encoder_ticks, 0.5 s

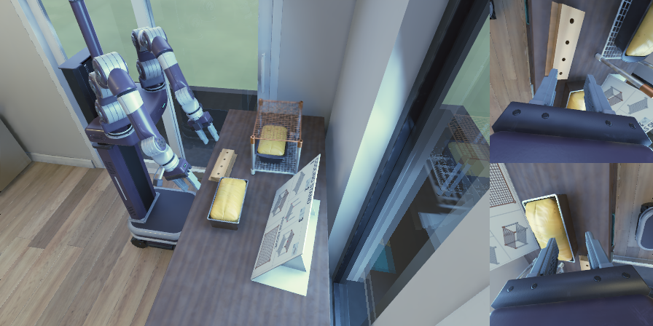R joints 39 25 15 106 51 22 -173, 449 -415 1031, 43 4 -90, -90 3 -43, 48. L joints -45 16 46 72 -32 28 -19, 450 -126 1031, 43 -8 -90, 90 1 43, 47. Torso joints 775. Base. Camera 796 -1090 1851, -14 71 -69, 98 18 -2
2486,2334,2224,3254,2630,2302,77,48,1534,2225,2576,2869,1686,2367,1829,47,775,0,0,2048

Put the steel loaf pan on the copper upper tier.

2489,2322,2229,3263,2638,2301,67,48,1531,2211,2583,2878,1679,2365,1839,47,775,105,-39,2048
